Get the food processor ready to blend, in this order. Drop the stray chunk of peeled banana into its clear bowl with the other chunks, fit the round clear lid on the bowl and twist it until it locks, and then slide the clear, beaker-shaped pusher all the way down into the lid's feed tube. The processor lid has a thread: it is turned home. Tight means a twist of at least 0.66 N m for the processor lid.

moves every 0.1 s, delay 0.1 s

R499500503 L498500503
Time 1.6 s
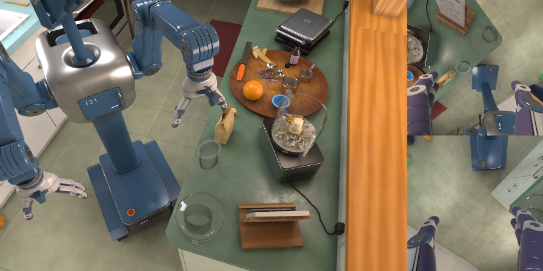C555 R401692330500600500588500548126t500425646i512574647m488574647e360620405 L500657383500600501412500452126t500575645i512426647m488426647e460621456

R499495502 L498495503
R499489502e512504478 L498490503e514508474
R499480502e512495478 L498482503e514499475
R499474502e512489478 L498475503e514494474
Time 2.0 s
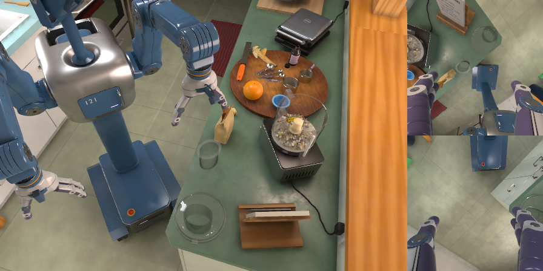C555 R401687330500600500588500548126t500425646i512574647m488574647e360616405 L500652383500600501412500452126t500575645i512426647m488426647e460618456

R498474503e512490478 L498475504e515495473
R498477503e512491477 L498478504e514495475
R499484502e512493477 L499485503e513496476
L499494503
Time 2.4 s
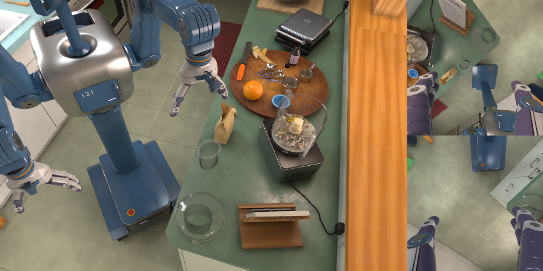C555 R401678330500600500588500548126t500425646i512574647m488574647e360607405 L500643383500600500412500452126t500575645i512426647m488426647e460609456

hold
hold
hold
hold
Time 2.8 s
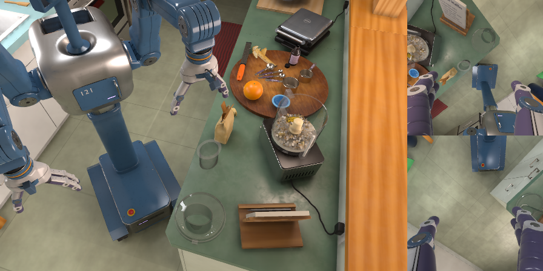C555 R401678330500600500588500548126t500425646i512574647m488574647e360606405 L500643383500600501412500452126t500575645i512426647m488426647e460608456

L504507511501500501500t500492500i500508500m500508500
L511514520503501502500t500488500i500512500m500512500
L519523530506501503500t500489500i500511500m500511500
L523529536507502503500t500491500i500511500m500511500
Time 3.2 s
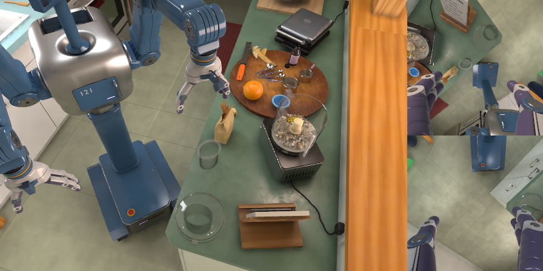C555 R401678330500600500588500548126t500425646i512574647m488574647e360606405 L504649389497600505412500453110t500564646i512437647m488437647e463607460

L525532537508502503500t500493500i500511500m500511500
L524532538508503504500t500494500i500511500m500511500
L523533538508503504500t500494500i500511500m500511500
L523532538507503504500t500494500i500511500m500511500
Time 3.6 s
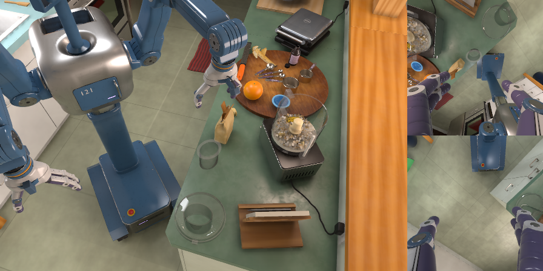C555 R401678330500600500588500548126t500425646i512574647m488574647e360606405 L514662404491598516410499456089t500556646i512450647m488450647e472608468

L523533539508502503500t500493500i500511500m500511500
L523533539507502503500t500492500i500510500m500510500
L523532540507502503500t500491500i500505500m500505500
L522531541507503503500t500491500i500504500m500504500
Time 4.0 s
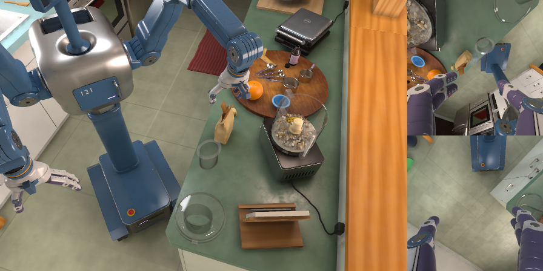C555 R401678330500600500588500548126t500425646i512574647m488574647e360606405 L524676419487596525409498459068t500547646i512462647m488462647e484611477

L522531543508503503500t500491500
L521530544508502503500t500500499i500504499m500504499
L519529544508502503500t500490498i500511498m500511498
L518529545508502503500t500495499i500503499m500503499
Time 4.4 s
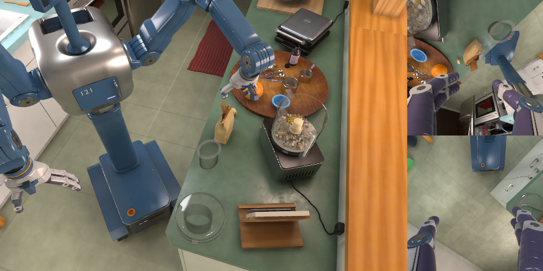C555 R401678330500600500588500548126t500425646i512574647m488574647e360606405 L533689436483592536407497463056t500540645i512467646m488467646e496619487

L517529546508502503500t500487498i500506499m500506499
L516530547508502503500t500502501i500494501m500494501
L514531547508502503500
L512533547508502502500
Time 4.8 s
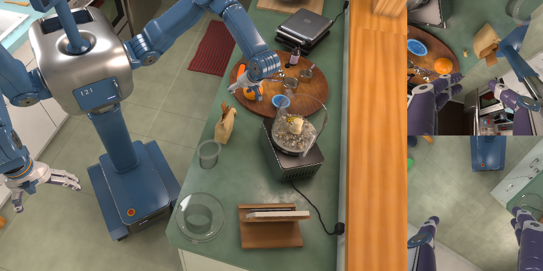C555 R401678330500600501588500548126t500425646i512574647m488574647e360606405 L540703453480587545406496466052t500535645i512466646m488466646e507632498

L510535545508502502500t500502500
L508538544508502503500
L505541542507502503500
L502543540507501504500
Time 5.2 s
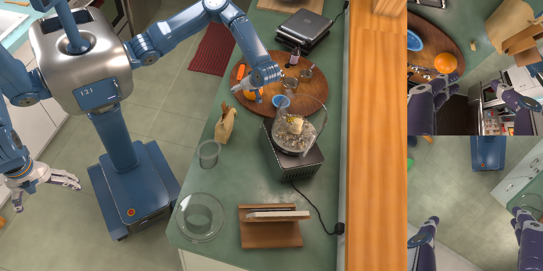C555 R401678330500600500588500548126t500425646i512574647m488574647e360606405 L544719468479582554405496469056t500537645i512464647m488464647e515649509

L498544537506500505500
L495545534506499506500
L491545532504497507500
L489542530503495507500
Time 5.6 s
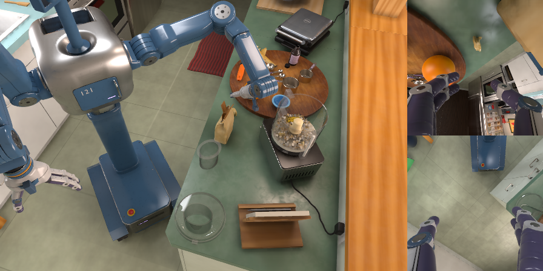C555 R401678330500600500588500548126t500425646i512574647m488574647e360606405 L543739478471575559406490468056t500537645i512464647m488464647e518663511

L489534525501495506500
L491521520500496504500
L493508515
L495498511500499501500
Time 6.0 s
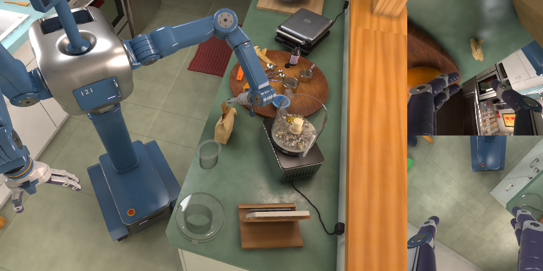C555 R401678330500600500588500548126t500425646i512574647m488574647e360606405 L541752483463573558409484463056t500537645i512464647m488464647e520666510

hold
L496494509
hold
L496495509500499500500
L496499508498499499500
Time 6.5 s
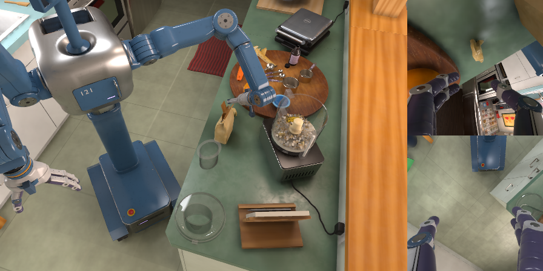C555 R401678330500600500588500548126t500425646i512574647m488574647e360606405 L541752483463572558409484463056t500537645i512464647m488464647e520666509

L495504506497499499500
L495510503495499498500
L495514501493498497500
L495515501492498497500
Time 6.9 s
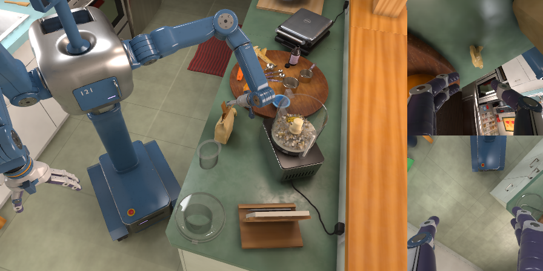C555 R401678330500600500588500548126t500425646i512574647m488574647e360606405 L540757481465576554409484463056t500537645i512464647m488464647e520667509

L496515501492498497500
L496511503494499498500
L495506505496499498500
L495500506
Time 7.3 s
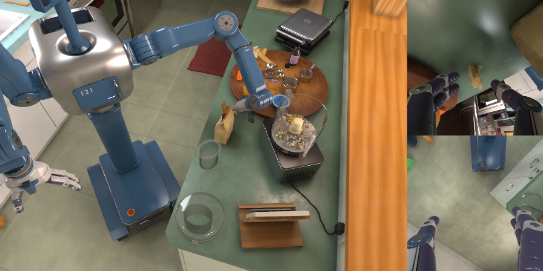C555 R401678330500600500588500548126t500425646i512574647m488574647e360606405 L540764478467582546409484463056t500537645i512464647m488464647e520668509

L496496508
hold
Lt500494500i500506500m500506500
Lt500488500i500512500m500512500
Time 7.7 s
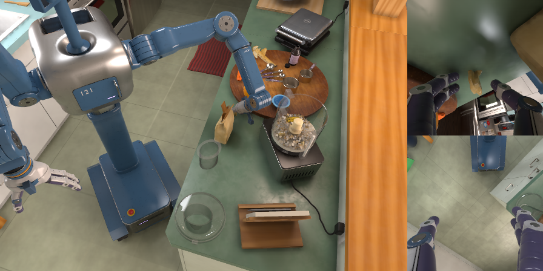C555 R401678330500600500588500548126t500425646i512574647m488574647e360606405 L540766477467583545409484463056t500537645i512464647m488464647e520668509

Lt500488500i500512500m500512500
Lt500488500i500512500m500512500
Lt500488500i500512500m500512500
Lt500489500i500512500m500512500
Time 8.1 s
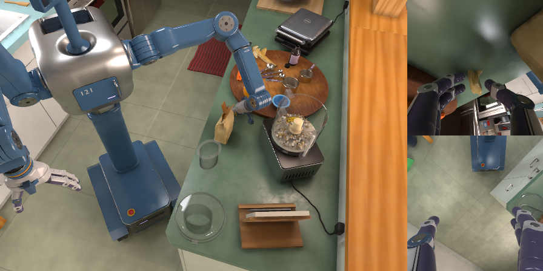C555 R401678330500600500588500548126t500425646i512574647m488574647e360606405 L540766477467583545409484463027t500522646i512478647m488478647e520668509

Lt500498499i500502499m500501499
Lt500495497i500504497m500501498
Lt500492496i500506497m500502498
hold
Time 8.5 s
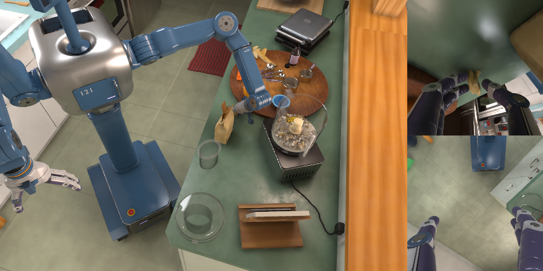C555 R401678330500600500588500548126t500425646i512574647m488574647e360606405 L540766477467583544409484463022t500519645i512480647m488482646e520668509

Lt500492498i500508498m500505499
hold
Lt500495498i500506498m500503499
Lt500495498
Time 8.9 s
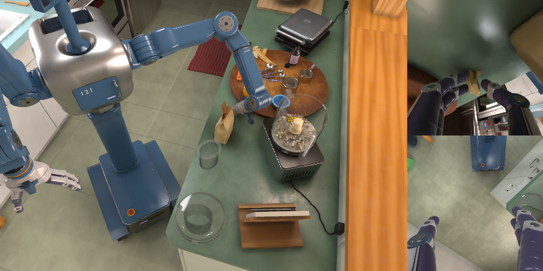C555 R401678330500600500588500548126t500425646i512574647m488574647e360606405 L540766477467583545409484463021t500519645i512480647m488482646e520668509

hold
L495493511
L495493512
L495493512
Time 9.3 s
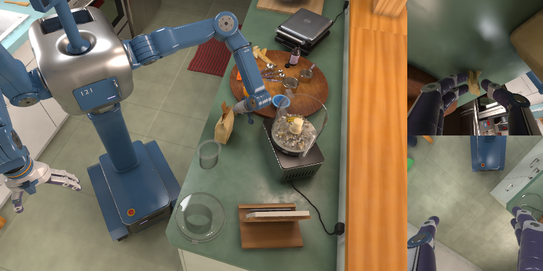C555 R401678330500600500588500548126t500425646i512574647m488574647e360606405 L540765477467583544409484463021t500519645i512480646m488482646e520669510

hold
hold
hold
hold
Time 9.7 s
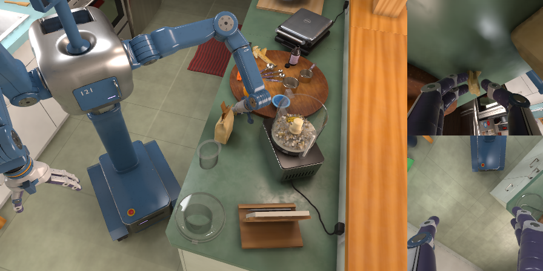C555 R401678330500600500588500548126t500425646i512574647m488574647e360606405 L540765477467583545409484463021t500519645i512480646m488482646e520670511

L496482514503500502500
L497469519507501503500
L500456521511502500500
L503448520513502495500t500493498i500507498m500504499
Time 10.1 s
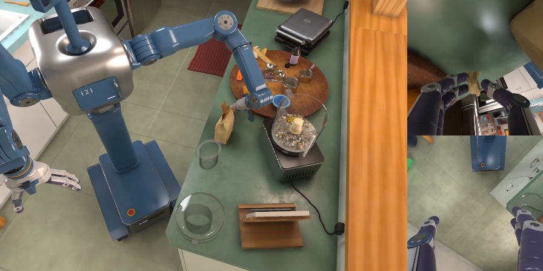C555 R401678330500600500588500548126t500425646i512574647m488574647e360606405 L541757480467579552408486463021t500519645i512480646m488482646e519670513

L506443515512500490500
L509443509509499486500t500492497i500508498m500505499
L509442503506497485500
L508443499503495485500
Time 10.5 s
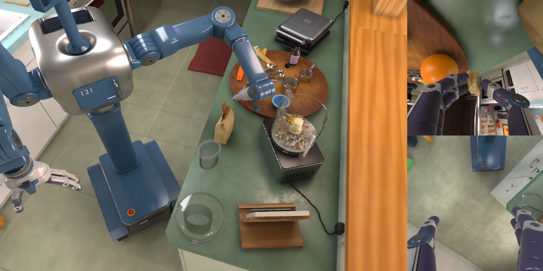C555 R401678330500600500588500548126t500425646i512574647m488574647e360606405 L547736479481577561408508462020t500518645i512480646m488482646e518666515

L507443493500493485500t500494498i500507498m500504499
L505446488497492486500t500493498m500505498
L504447482495492486500t500494498
L504451477493491486500t500493498
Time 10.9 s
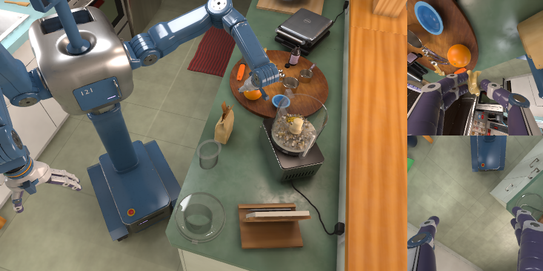C555 R401678330500600500588500548126t500425646i512574647m488574647e360606405 L551714470493582557416525452020t500519645i512480646m488482646e514649511

L504457473491491486500i500508498
L505464471489492486500
L507470471488492486500
L509475473487493487500
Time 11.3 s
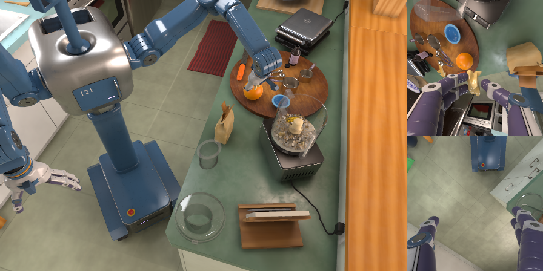C555 R401678330500600500588500548126t500425646i512574647m488574647e360606405 L554699456505589545428534439020t500519645i512481647m488482646e506632502

L513479475487493487500
L515484479487493487500
L518487481487493487500
L521489484486493487500
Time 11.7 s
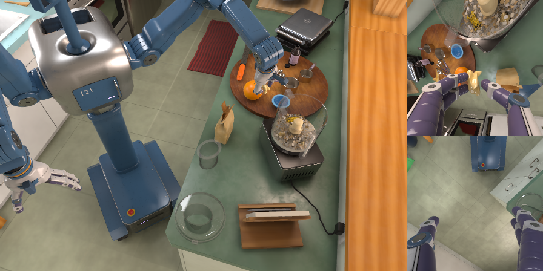C555 R401678330500600500588500548126t500425646i512574647m488574647e360606405 L561692444518594529441535427020t500519645i512481647m488482646e502626498

L523491486486492487500
L525493489486492487500
L526495491487493487500
L528497492487493487500
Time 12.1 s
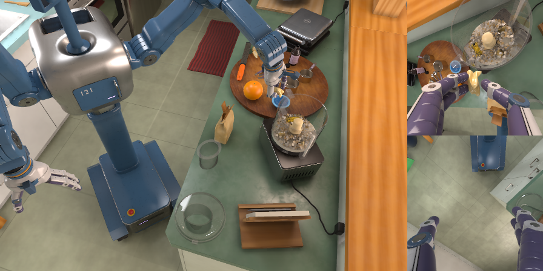C555 R401678330500600500588500548126t500425646i512574647m488574647e360606405 L572689436534593514456529415020t500519645i512481647m488482646e502626498

L529498493486492487500
L530500493486492488500
L530502494486493488500
L530504494485493488500
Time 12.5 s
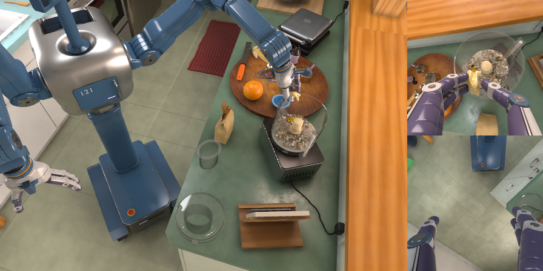C555 R401678330500600500588500548126t500425646i512574647m488574647e360606405 L586688431549587501469518407020t500519645i512481647m488482646e504629498

L529506493484493489500
L528507493485494490500
L522507496488495492500
L514506499491497494500
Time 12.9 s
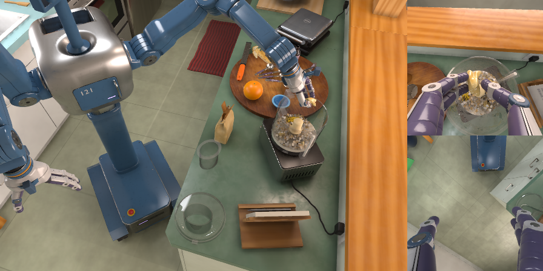C555 R401678330500600500588500548126t500425646i512574647m488574647e360606405 L598690425560579489479503402020t500519645i512481647m488482646e508633498

L506503502495498496500
L500501505t500495498i500505498m500502500
hold
hold
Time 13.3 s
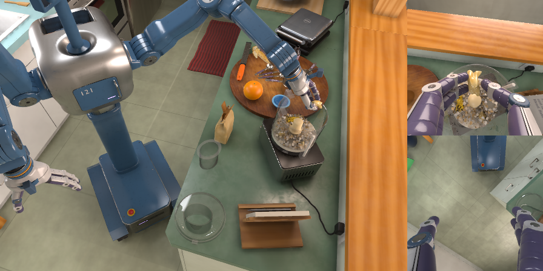C555 R401678330500600500588500548126t500425646i512574647m488574647e360606405 L600691424563576487480499402020t500519645i512481646m488482647e508634498

L500509505500500502500
L503520504501500503500
L505532502502500505500
L506539501502500506500
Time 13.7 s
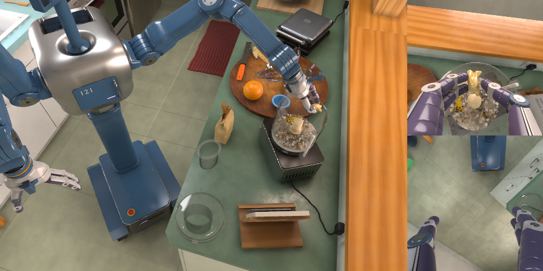C555 R401678330500600500588500548126t500425646i512574647m488574647e360606405 L602698424560579487480500402020t500519645i512481646m488482647e510636494

L506541501501499505500
L504539502501499503500t500494498i500506498m500504498
L500536505t500493498i500507498m500505498
L498534506
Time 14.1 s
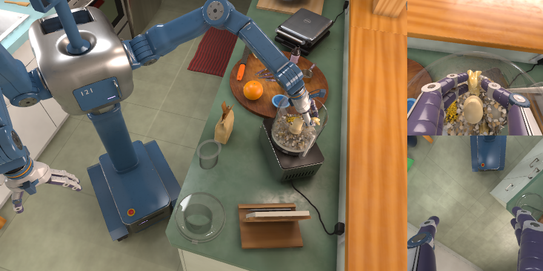C555 R401678330500600500588500548126t500425646i512574647m488574647e360606405 L605715422556582489480500402020t500519645i512481646m488482646e514641486

L497530507
L497524507t500495498i500505498m500503499
L496516507
L496508507t500496499i500504499m500502500
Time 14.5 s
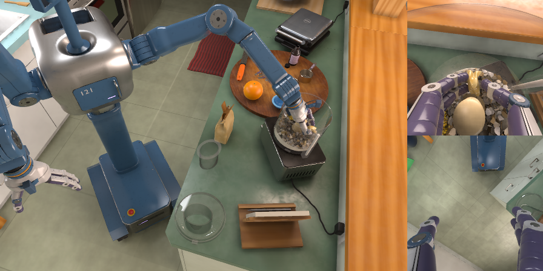C555 R401678330500600500588500548126t500425646i512574647m488574647e360606405 L606725422557581488480500402019t500518645i512481646m488481646e515644484

L495507507t500499500i500501500m500501500
Lt500502500i500498500m500499500
Lt500504500i500496500m500496500
Lt500506500i500495500m500494500
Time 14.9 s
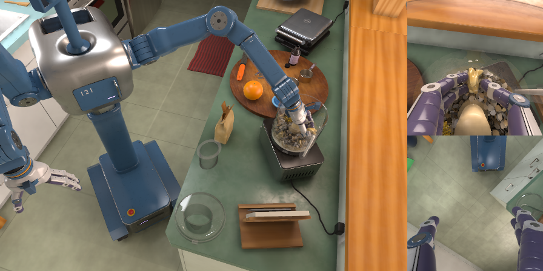C555 R401678330500600500588500548126t500425646i512574647m488574647e360606405 L606727421556582488480500402023t500520645i512479646m488481646e516645483

Lt500510500i500491500m500491500
Li500494500
L496499507
hold
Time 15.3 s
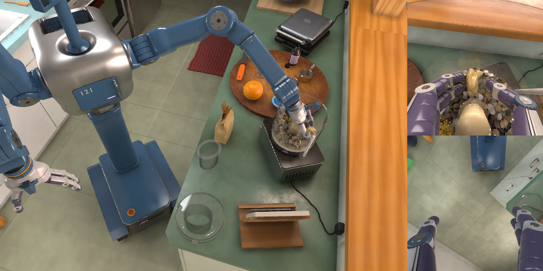C555 R401678330500600500588500548126t500425646i512574647m488574647e360606405 L605727422556582488480500402039t500529645i512472646m488473646e516645483

hold
hold
Lt500500501
Lm500499501
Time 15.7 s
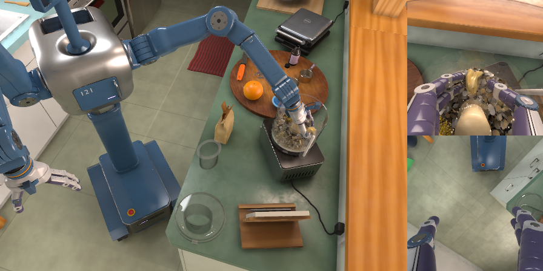C555 R401678330500600500588500548126t500425646i512574647m488574647e360606405 L606727422556582488480500402040t500530645i512472646m488473646e516645483

hold
Lm500499500
hold
hold
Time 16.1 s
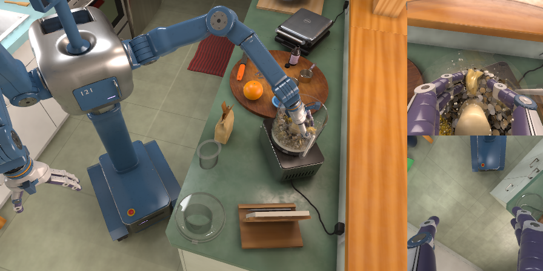C555 R401678330500600500588500548126t500425646i512574647m488574647e360606405 L606727422556582488480500402040t500530646i512472646m488472646e516645483

hold
hold
hold
hold
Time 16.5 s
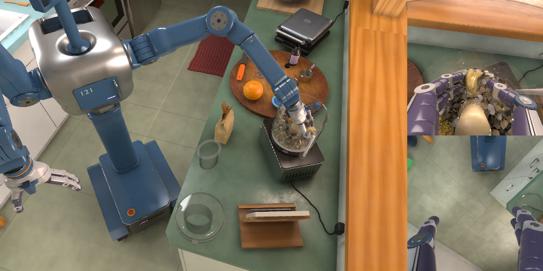C555 R401678330500600500588500548126t500425646i512574647m488574647e360606405 L606727422556582488480500402041t500530646i512472646m488472646e516645483

hold
hold
hold
hold
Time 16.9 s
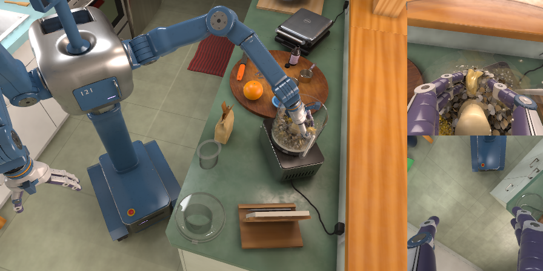C555 R401678330500600500588500548126t500425646i512574647m488574647e360606405 L606727422556582488480500402041t500530646i512472646m488472646e516645483

hold
hold
hold
hold
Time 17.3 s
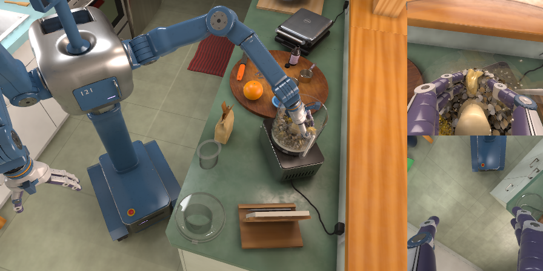C555 R401678330500600500588500548126t500425646i512574647m488574647e360606405 L606727422556582488480500402041t500530646i512472646m488472646e516645483

hold
hold
hold
hold
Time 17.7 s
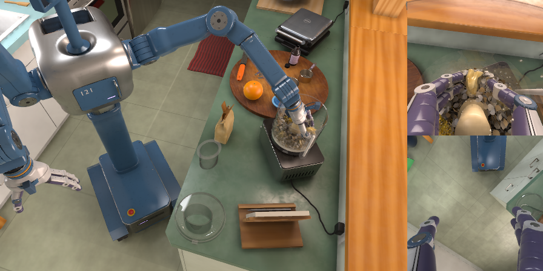C555 R401678330500600500588500548126t500425646i512574647m488574647e360606405 L606727422556582488480500402041t500530646i512472646m488472646e516645483

hold
hold
hold
hold
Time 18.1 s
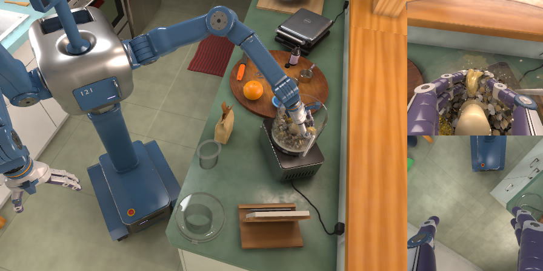C555 R401678330500600500588500548126t500425646i512574647m488574647e360606405 L606727422556582488480500402041t500530646i512472646m488472646e516645483

hold
hold
hold
hold
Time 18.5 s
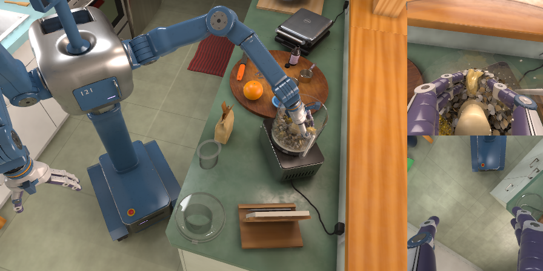C555 R401678330500600500588500548126t500425646i512574647m488574647e360606405 L606727422556582488480500402041t500530646i512472646m488472646e516645483

hold
hold
hold
hold
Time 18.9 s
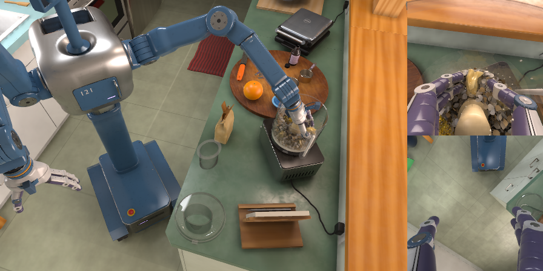C555 R401678330500600500588500548126t500425646i512574647m488574647e360606405 L606727422556582488480500402041t500530646i512472646m488472646e516645483

hold
hold
hold
hold
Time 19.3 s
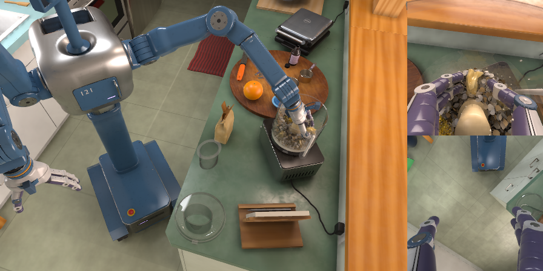C555 R401678330500600500588500548126t500425646i512574647m488574647e360606405 L606727422556582488480500402041t500530646i512472646m488472646e516645483

hold
hold
hold
hold
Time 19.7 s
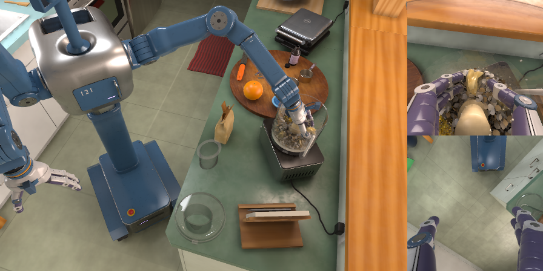C555 R401678330500600500588500548126t500425646i512574647m488574647e360606405 L606727422556582488480500402041t500530646i512472646m488472646e516645483

hold
hold
hold
hold
